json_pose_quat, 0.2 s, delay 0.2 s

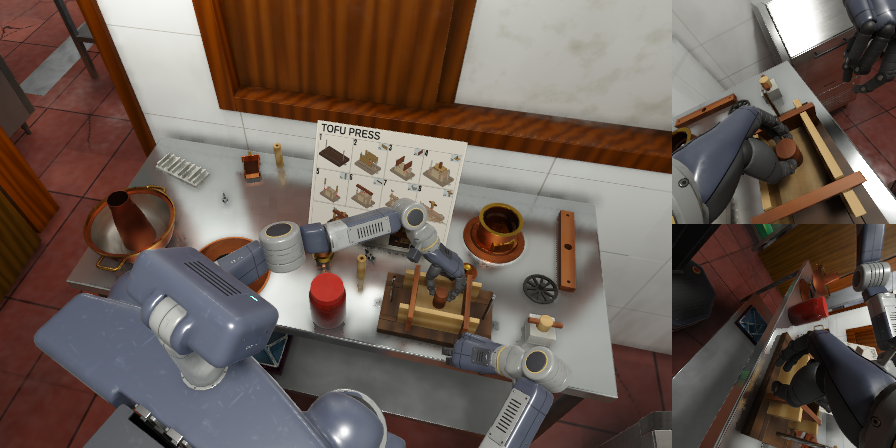R 426 -318 114, 38 17 -91, -33 94 4, 21, tips 15 29 124, 24 65 126, 7 65 125, -10 41 65, -21 39 59. L 561 -204 111, -27 -9 -96, -32 95 0, 26, tips 14 -26 125, 24 -67 126, 7 -67 125, -10 -43 56, -22 -42 51. Base. Camera -87 -319 1179, 51 34 -79, 53 -85 -2
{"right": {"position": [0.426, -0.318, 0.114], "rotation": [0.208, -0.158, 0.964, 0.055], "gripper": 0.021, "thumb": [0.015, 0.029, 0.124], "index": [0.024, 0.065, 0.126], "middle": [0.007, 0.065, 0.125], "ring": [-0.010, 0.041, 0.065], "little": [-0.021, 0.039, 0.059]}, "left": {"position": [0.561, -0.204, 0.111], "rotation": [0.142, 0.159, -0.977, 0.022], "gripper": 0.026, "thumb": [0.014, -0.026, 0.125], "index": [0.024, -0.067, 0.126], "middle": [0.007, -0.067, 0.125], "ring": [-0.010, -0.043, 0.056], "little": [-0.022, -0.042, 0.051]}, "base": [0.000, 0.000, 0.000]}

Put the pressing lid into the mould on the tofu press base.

{"right": {"middle": [0.007, 0.064, 0.125]}, "left": {"position": [0.561, -0.204, 0.089], "rotation": [0.141, 0.160, -0.977, 0.022], "gripper": 0.011, "thumb": [0.016, -0.042, 0.121], "index": [0.022, -0.057, 0.123], "middle": [0.006, -0.060, 0.123]}}
